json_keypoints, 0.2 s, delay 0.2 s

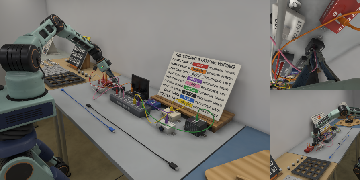R 651 269 64, 41 -40 -82, 70 71 0, 9. Base. Camera -103 -822 533, 61 70 -37, 76 -64 3
{"arm": {"points": [601.7, 317.2, 162.7, 640.4, 258.5, 64.4, 661.0, 279.3, 64.4]}, "base": [0.0, 0.0, 0.000]}

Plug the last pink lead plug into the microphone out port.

{"arm": {"points": [601.7, 317.2, 164.6, 635.1, 253.3, 66.2, 666.2, 284.7, 66.3]}, "base": [0.0, 0.1, 0.000]}
